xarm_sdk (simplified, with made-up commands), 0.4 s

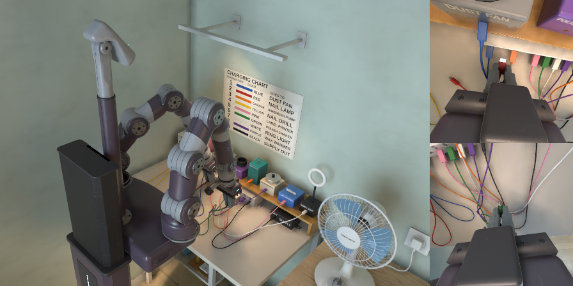R 353 -157 125, 21 2 -98, 0 -100 -2, 9. L 481 72 60, 29 -1 -96, -1 -100 0, 15. Base. Camera -642 -956 1154, 64 57 -51, 69 -73 4
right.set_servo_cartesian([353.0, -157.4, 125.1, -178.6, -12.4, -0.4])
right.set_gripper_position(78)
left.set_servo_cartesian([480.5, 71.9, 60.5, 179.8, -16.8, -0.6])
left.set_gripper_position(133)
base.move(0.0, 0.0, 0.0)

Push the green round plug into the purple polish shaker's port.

right.set_servo_cartesian([352.7, -157.3, 125.2, -178.6, -12.4, -0.4])
right.set_gripper_position(0)
left.set_servo_cartesian([483.4, 72.7, 52.7, 179.7, -17.2, -0.6])
left.set_gripper_position(0)
base.move(0.1, 0.0, 0.0)
